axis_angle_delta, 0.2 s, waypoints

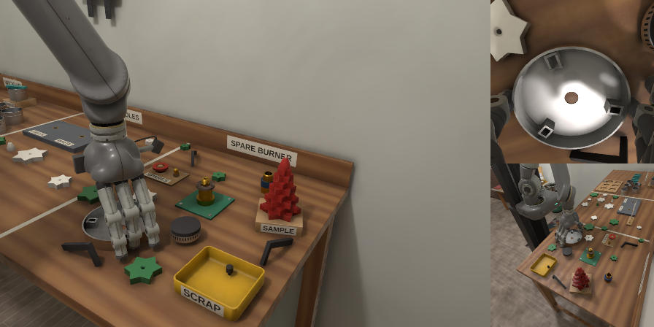R 398 -43 824, -1 -1 -100, -30 -96 2, 133, tips 0 -80 176, 30 96 176, 0 76 178, -30 95 176. Camera 65 -576 1239, 74 52 -43, 59 -80 5

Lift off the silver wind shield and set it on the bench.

position: 0.0 0.0 -0.1; rotation: -0.71 0.66 0.24 0.2; gripper: 13.7; thumb: 0.0 -0.3 0.0; index: 0.0 0.0 0.0; middle: 0.0 0.2 0.0; ring: 0.0 0.0 0.0
